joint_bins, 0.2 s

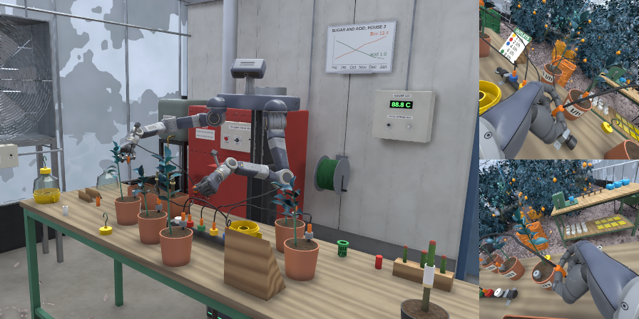R joints 60 78 -92 68 125 -33 13, 656 -267 260, 18 79 -59, 98 -22 0, 2, tips 18 35 106, 18 58 108, 6 46 62, -10 44 56, -22 42 51. L joints 50 24 -73 96 -19 -46 117, 618 155 178, 72 -51 -48, -59 -81 -1, 1, tips 19 -35 105, 22 -57 107, 6 -45 63, -10 -43 56, -22 -41 51. Torso joints 687. Base. Camera 1783 1368 624, -76 -62 -18, -64 77 3

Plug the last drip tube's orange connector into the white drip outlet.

115 109 133 110 129 133 112 0 128 131 126 129 125 126 128 128 128 128 128 128 128 128 128 114 119 137 101 90 143 167 0 129 124 125 129 131 125 128 128 128 128 128 128 128 128 128 128 128 128 128
